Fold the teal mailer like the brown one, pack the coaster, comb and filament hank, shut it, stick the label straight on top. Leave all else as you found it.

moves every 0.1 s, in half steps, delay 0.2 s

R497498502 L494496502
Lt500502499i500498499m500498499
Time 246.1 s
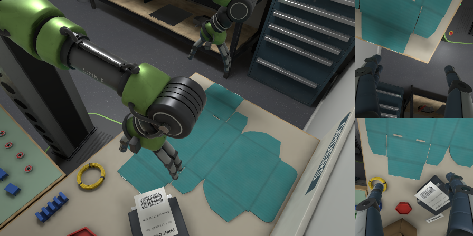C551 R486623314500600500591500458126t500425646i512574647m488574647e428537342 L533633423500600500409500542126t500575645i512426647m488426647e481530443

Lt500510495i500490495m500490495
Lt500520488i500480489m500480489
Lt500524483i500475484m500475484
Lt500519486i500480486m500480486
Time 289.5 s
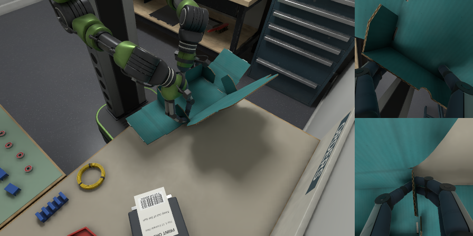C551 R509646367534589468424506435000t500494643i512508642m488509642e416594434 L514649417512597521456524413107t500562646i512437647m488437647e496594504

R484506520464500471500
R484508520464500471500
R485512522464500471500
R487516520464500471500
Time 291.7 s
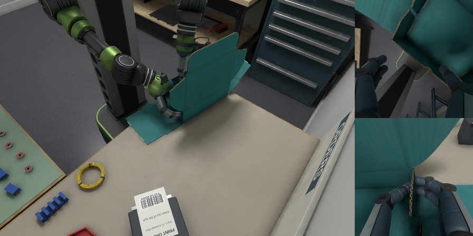C551 R506648371559548435425503434000t500494643i512509641m488508641e399593450 L512632419510596525467527409109t500564646i512437647m488437647e496594503

hold
R502500499
hold
R502502499
hold
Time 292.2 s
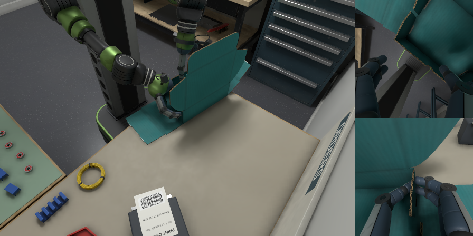C551 R505648372559548436425503434000t500494643i512509641m488508641e399593450 L513632419510596526467527410109t500564646i512437647m488437647e496594503

hold
hold
R498508501 L504474507497502499500
R498512501 L513454513493504500500
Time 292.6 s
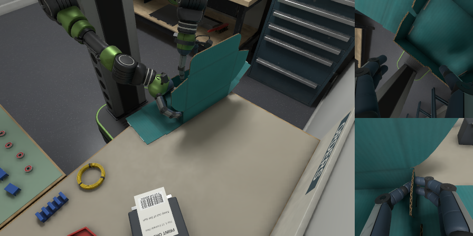C551 R506648371559548436425503434000t500494643i512509641m488508641e399593450 L513632419510596526467527410109t500564646i512437647m488437647e496594503

R496516501501502502500 L535454539484512501500
R496520501 L557474565475518502500
L574494588468526502500
L581504595463528502500
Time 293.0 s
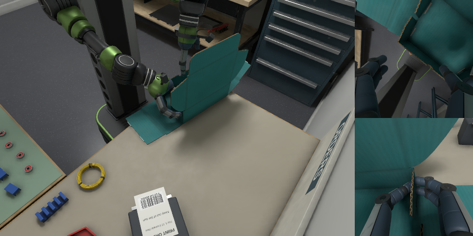C551 R505648371559549435425503434000t500494643i512508641m488508641e399593450 L516626422510597520464523410109t500564646i512437647m488437647e495594508

L584506596462530501500
L583510594462530501500
L584518588462530501500
L586528584463530502500
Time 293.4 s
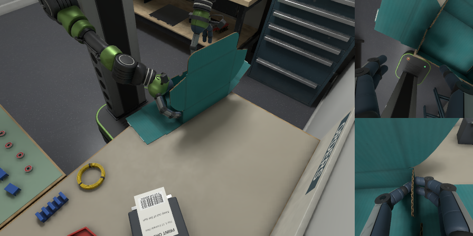C551 R505648371558549435425503434000t500494643i512508641m488508641e399593450 L529627437510600499450504414109t500564646i512437647m488437647e486593523

L589544578463530502500
L592556571463528505500
L594566567463528505500
L597570563463528505500
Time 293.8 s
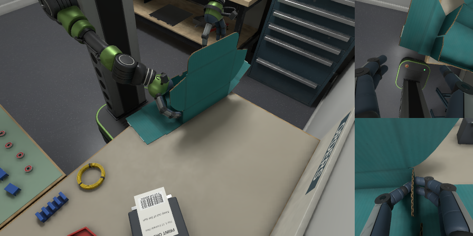C551 R505648371558549435425503434000t500494643i512508641m488508641e399593450 L542631450506597477436486424109t500564646i512437647m488437647e479593521

L596568552464522500500
L592562535466516496500
L582542497473516496500
L569524459483518499500
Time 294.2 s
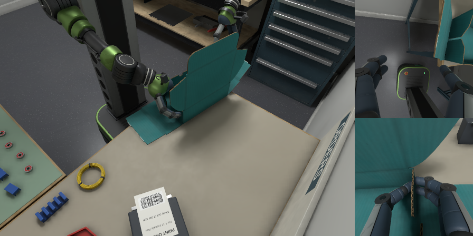C551 R505648371558549435425503434000t500494643i512508641m488508641e399593450 L557642459499590457427469439109t500564646i512437647m488437647e489594514

L558508431491520501500
L548500423497520502500
L531498441498514501500
hold
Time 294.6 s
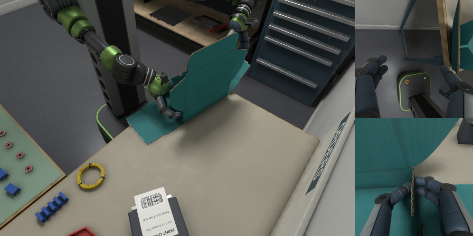C551 R505648371558549435425503434000t500494643i512508641m488508641e399593450 L567646455495585448422464449109t500564646i512437647m488437647e501594511

hold
hold
Lt500501500
hold
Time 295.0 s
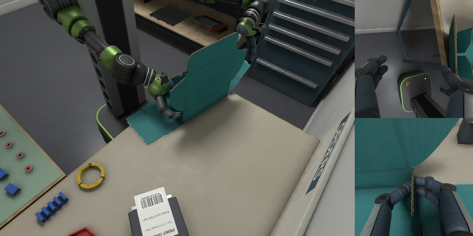C551 R505648371558549435425503434000t500494643i512508641m488508641e399593450 L571646448491585448419463454109t500564646i512437647m488437647e509593509

hold
hold
L501500497
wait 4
L482480483501492494500t500492500i500507500m500507500
L463458469502484489500t500489500i500511500m500511500
L447442456505476485500t500489500i500511500m500511500
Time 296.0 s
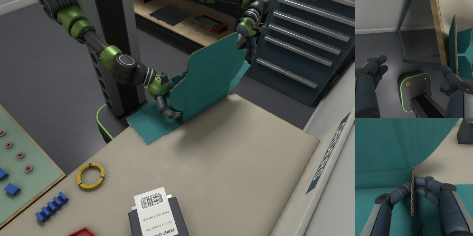C551 R505648371558549435425503434000t500494643i512508641m488508641e399593450 L571646448491585447419463454110t500565646i512437647m488437647e509593509

L443436449501474483500t500489500i500511500m500511500
L444442441497478481500t500489500i500511500m500511500
L447452434491484479500t500489500i500511500m500511500
L450462427487488480500t500489500i500511500m500511500
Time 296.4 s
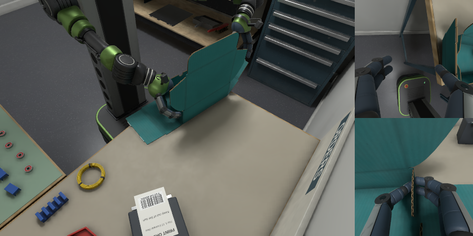C551 R505648371558549435425503434000t500494643i512508641m488508641e399593450 L564638442505586449423471444083t500551646i512450647m488450647e494594513

L451470425485492481500t500489500i500512500m500512500
L448480424485494481500t500488500i500512500m500512500
L445488424486494483500t500497500i500503500m500502500
L445496426486494483500t500492498i500506499m500506499
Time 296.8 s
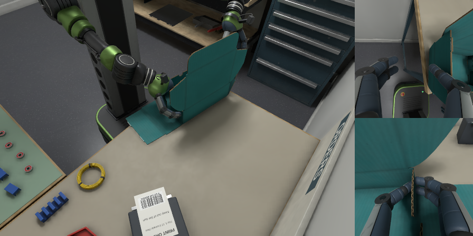C551 R505648371558549435425503434000t500494643i512508641m488508641e399593450 L558632432516582445424475440060t500539646i512461647m488462647e488594516

L447500427486496485500t500482495i500514497m500514497
L452512431483496489500t500473490i500522494m500522494
L460524435481496496500t500477492i500520495m500521495
L470540443481496500500t500513504i500494502m500494502
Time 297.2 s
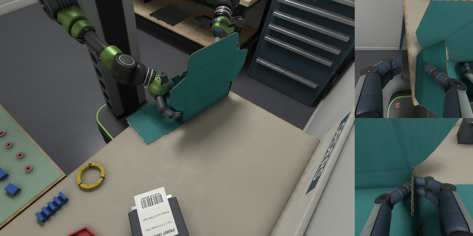C551 R505648371558549435425503434000t500494643i512508641m488508641e399593450 L548630419526575439423478440031t500523643i512474645m488474645e484593522

L478554452485498503500t500524508
L488558460495498492500t500529509
L492560467507498478500t500524505
L500554474517498467500t500516502
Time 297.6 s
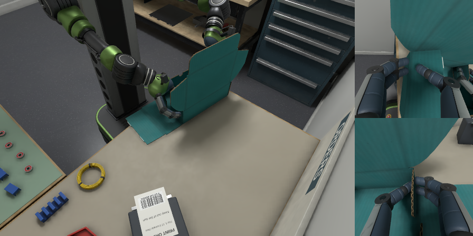C551 R505648371558549435425503434000t500494643i512508641m488508641e399593450 L544636410528569433424473441030t500523644i512476646m488476646e486593522

L505548482522500464500t500508501
L512544490520500468500t500493498i500504499m500505499
L518540498515500476500t500480496i500509498m500510498
L521538503515500483500t500485497i500505499m500506499
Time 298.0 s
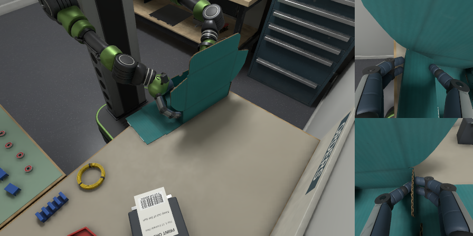C551 R505648371558549435425503434000t500494643i512508641m488508641e399593450 L544644406539568439422490439053t500542647i512472646m488471647e488594521

L522530505518500488500t500492499i500501500m500501500
L517522503527500487500t500495500i500504500m500502500
L511514502533498485500t500500501i500494501m500494501
L506508501527498487500
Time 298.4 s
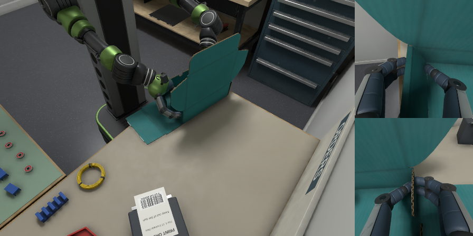C551 R505648371558549435425503434000t500494643i512508641m488508641e399593450 L547650407546569445421503438034t500529645i512477645m488477646e490594519

L504502499t500501501
hold
hold
hold
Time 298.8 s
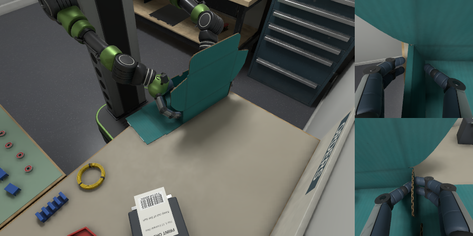C551 R505648371558549435425503434000t500494643i512508641m488508641e399593450 L548651407551573454422516439040t500530646i512473646m488473646e491594517

R502500499
hold
Lt500498499
L500500500t500497499
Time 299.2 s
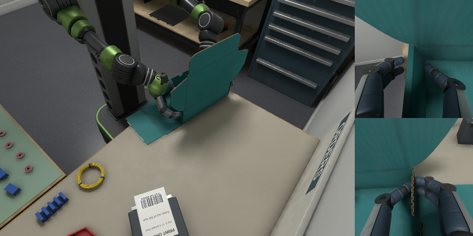C551 R505648371558549435425503434000t500494643i512508641m488508642e399593450 L548651407551573455422517439041t500531646i512472646m488472646e491594517

hold
Lt500499499i500501500m500501500
R497506499 Lt500499500i500504500m500504500
R497512499499500498500 Lt500499500
R497516499 Lt500500501i500504500m500504500
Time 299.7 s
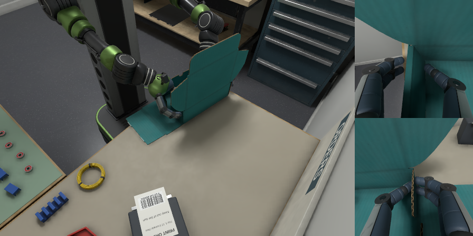C551 R506648371558549435425503434000t500494643i512508641m488508642e399593450 L548651407551573455422517439041t500530645i512472646m488472646e491594517

R497520499 Li500504500m500504500
R497522499 Li500504500m500504500
Lt500499499i500504500m500504500
Lt500499499i500504500m500504500
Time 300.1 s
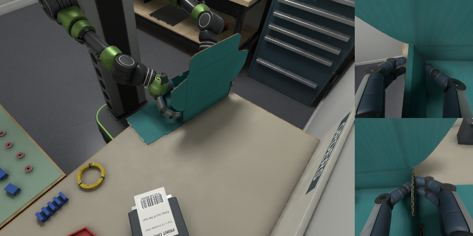C551 R506648371559548435425503434000t500494643i512508641m488508642e400593450 L548651408551573455422517439037t500532646i512477646m488477646e491594517

Li500504500m500504500
R497520499499500498500 Li500504500m500504500
Li500504500m500504500
Lt500499500i500504500m500504500
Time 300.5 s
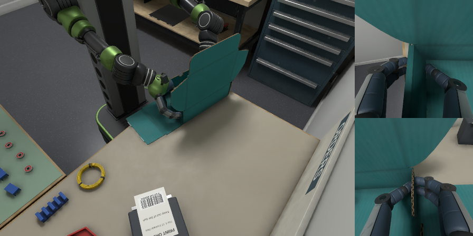C551 R506648371559549435425503434000t500494643i512508641m488508641e400593450 L548651408551573455422517439033t500532646i512482646m488482646e491594517

Li500504500m500504500
Li500504500m500504500
Li500504500m500504500
Lt500499500i500504500m500504500
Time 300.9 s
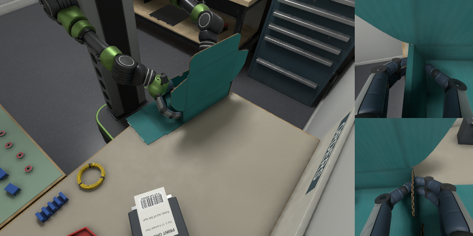C551 R505648371559548435425503434000t500494643i512508641m488508641e400593450 L548651408551573455422517439029t500532646i512486646m488486646e491594517

Li500504500m500504500
Li500499500m500504500
Lm500504500
Lt500499500m500505500
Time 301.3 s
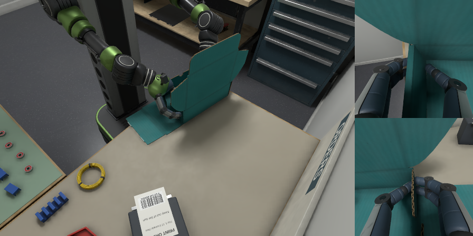C551 R505648371559548435425503434000t500494643i512508641m488508641e400593450 L548651408551573455422517439026t500532646i512488647m488490646e491594517

Lt500493498i500506498m500504498
Lt500482495i500514495m500511494
Lt500473490i500520491m500518490
Lt500478492m500518490
Li500519490m500519490
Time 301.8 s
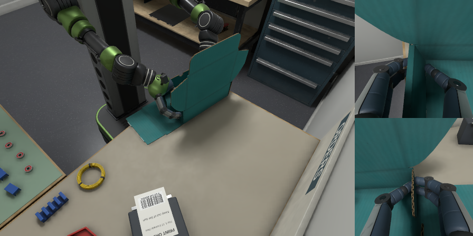C551 R505648371559548435425503434000t500494643i512508641m488508641e400593450 L548651408551573455423517439015t500525644i512490646m488493646e491594517

Lt500491497i500518491m500518490
Lt500488496i500521490m500521489
hold
Li500521490
hold
L494502494496502498500
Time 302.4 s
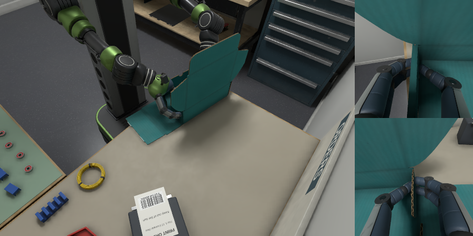C551 R506648371559548435425503434000t500494643i512508641m488508641e400593450 L549651408552573455423517439003t500517642i512495645m488497645e491594517

L497506495494502494500
L495510496489504490500i500521489
L495512496488504489500
L497514495487504487500
L498514494488504489500
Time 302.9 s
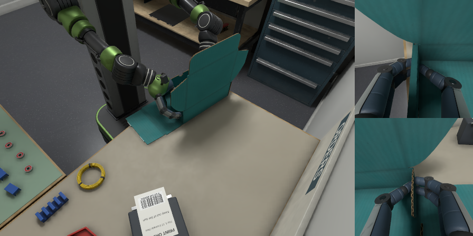C551 R505648371559548435425503434000t500494643i512508641m488508641e400593450 L549651408554568451423517439003t500517642i512495645m488498645e490594519

L500516493488504489500
L502518492486504490500t500484493i500518490m500517491
L500520493484506487500
L501522494480506484500
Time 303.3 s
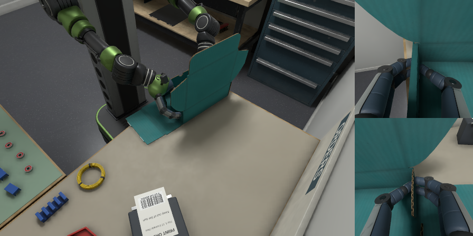C551 R505648371559548435425503434000t500494643i512508641m488508641e400593450 L549651408556564447423517439003t500517642i512495646m488498644e489594520

L501522494479506483500
hold
hold
hold
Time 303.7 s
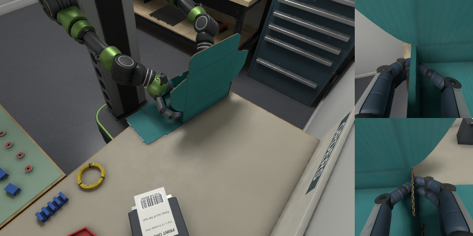C551 R505648371559548435425503434000t500494643i512508641m488508641e400593450 L549650407558559443422521442003t500516641i512493646m488497645e489594521

hold
L499532503
L499532503484496498500
L501532504483496497500
L501532504481496496500
L499534506480496494500
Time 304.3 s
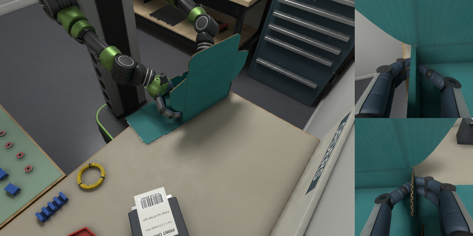C551 R505648371559548435425503434000t500494643i512508641m488508641e400593450 L549649407558558442421521442003t500516641i512493646m488497645e489594521

L499536506480496494500
hold
hold
L499542510
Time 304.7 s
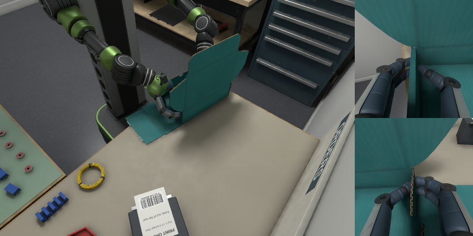C551 R505648371559548435425503434000t500494643i512508641m488508641e400593450 L549649406558554440421520442003t500515641i512492647m488496646e489594521

Lt500487494
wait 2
L500542512487494499500
L500544512486494497500
L499544513485496495500
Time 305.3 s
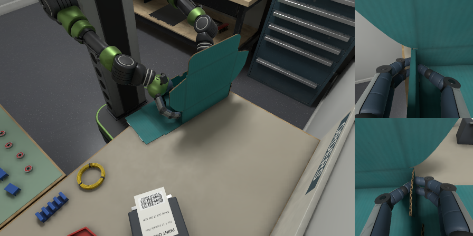C551 R505648371559548435425503434000t500494643i512508641m488508641e400593450 L549648406558553439421520442003t500514641i512492647m488496646e489594521

L499544513484496494500
L499548513485494495500
Li500523488
L498552516
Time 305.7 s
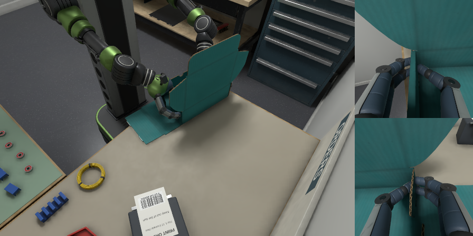C551 R505648371559548435425503434000t500494643i512508641m488508641e400593450 L549647405559549436421520442003t500514641i512491647m488495646e488594522

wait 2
L497556517494494499500
L495558515
L494560513495494496500
L494562513497492495500i500523488
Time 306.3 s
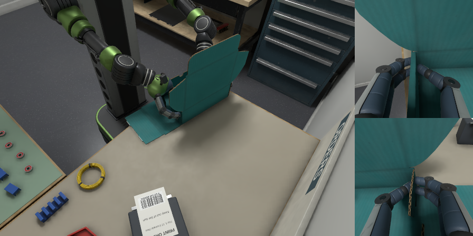C551 R505648371559548435425503434000t500494643i512508641m488508641e400593450 L549647405559548436421520442003t500513641i512491647m488495646e488594522

L493564514497492495500
L493566514497492495500
L493566514
hold
